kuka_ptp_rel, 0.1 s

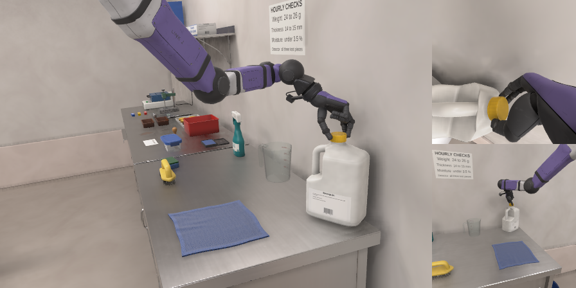R joints -30 38 60 74 -48 -52, 603 109 278, -5 -45 -89, 100 -9 -1, 39, tips 16 20 122, 24 75 123, 7 73 124, -8 29 64, -17 31 56. Torso joints 594. Base. Camera -23 -741 579, 26 92 -29, 95 -30 -8

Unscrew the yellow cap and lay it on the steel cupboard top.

PTP_REL {A1 0.11, A2 2.77, A3 -5.75, A4 0.51, A5 0.88, A6 3.83}
GRIP(24.1)
